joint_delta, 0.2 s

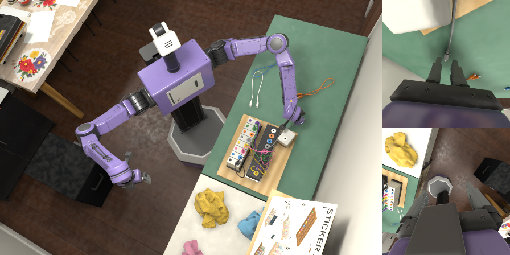R joints 154 66 52 91 -7 -147 101, 441 -419 1209, 0 0 -100, -36 -93 0, 94. L joints 122 52 28 95 -71 -78 146, 511 450 867, 2 39 -92, -100 5 0, 25. Torso joints 749. Base. Camera 901 -167 2490, -39 6 -92, 51 84 -17

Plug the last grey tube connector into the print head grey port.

L463486500481484534503500 B500500500
